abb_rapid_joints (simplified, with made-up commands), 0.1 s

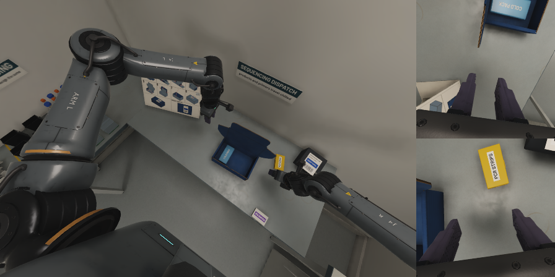R joints 87 43 -125 103 -41 -23 -47, 489 -233 923, 30 6 -95, 18 -98 0, 82. L joints 98 33 -114 90 -70 7 -123, 527 215 1052, 0 0 -100, -100 -1 0, 32. Torso joints 556. Base. Camera 209 30 1664, 33 20 -92, 53 -85 0
T_ROB_R: MoveAbsJ [86.6,43.0,-124.8,102.9,-40.8,-23.0,-46.8], v10, fine, tool0;
T_ROB_R: g_MoveTo 81.6;
T_ROB_L: MoveAbsJ [98.4,33.4,-114.4,89.8,-70.3,7.2,-123.0], v10, fine, tool0;
T_ROB_L: g_MoveTo 32.4;
Set_torso [556.0];
Set_base [0.0,0.0,0.0];

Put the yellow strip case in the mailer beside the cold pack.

T_ROB_R: MoveAbsJ [86.5,40.3,-123.5,91.9,-39.9,-14.8,-53.5], v500, fine, tool0;
T_ROB_L: MoveAbsJ [98.4,33.4,-114.4,89.8,-70.4,7.2,-123.0], v20, fine, tool0;
Set_base [0.1,0.0,0.0];
